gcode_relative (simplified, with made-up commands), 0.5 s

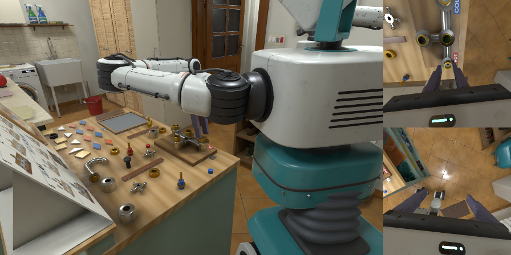R 384 -217 259, 0 0 -100, 0 -100 0, 128. L 383 213 94, -16 -13 -98, 64 -77 0, 36. Base. Camera -369 388 481, 89 -16 -42, -18 -98 -2

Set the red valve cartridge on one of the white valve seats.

T2 G91 G1 X17.7 Y95.9 Z5.7 A2.5 B-2.7 C0.0 S35.7
